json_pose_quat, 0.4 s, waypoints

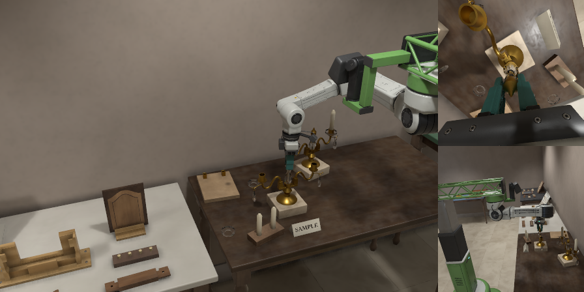R 680 284 998, 0 1 -100, -94 35 0, 25. Base. Camera -653 1020 1947, 83 -27 -49, -33 -94 -3
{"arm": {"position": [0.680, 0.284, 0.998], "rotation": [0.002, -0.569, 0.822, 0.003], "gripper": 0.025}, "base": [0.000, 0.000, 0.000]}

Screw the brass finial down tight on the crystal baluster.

{"arm": {"rotation": [0.002, -0.177, 0.984, 0.002], "gripper": 0.000}}
